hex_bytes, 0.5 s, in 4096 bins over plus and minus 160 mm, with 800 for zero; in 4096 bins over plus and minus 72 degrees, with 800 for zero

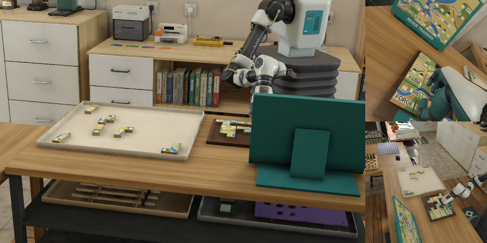R 333 669 1798, 3 100 1, -19 1 -98, 19, tips 17 23 106, 17 70 108, 6 43 74, -10 40 66, -22 39 59. Base. Camera 708, 1 35 94, 100 -3 0

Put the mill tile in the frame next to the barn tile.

BC18EA7937E57F6B61C297F97EC8007F9813800800800800800800800800800800800800800
